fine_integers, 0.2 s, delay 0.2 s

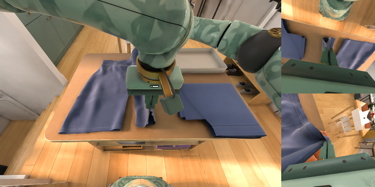R 777 -42 158, 69 24 -68, 72 -10 69, 2. L 356 -28 189, 1 -1 -100, 1 100 -1, 4. Base. Head 0 53. Camera 186 0 461, 61 0 -80, 0 -100 0
77654,-4153,15786,18356,18404,10151,199,35582,-2764,18925,81,31301,-100,430,0,0,0,13,9193

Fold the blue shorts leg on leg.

77825,-1976,16691,18209,18222,10827,349,35278,2540,20179,88,31163,504,600,-16,0,0,9,9178
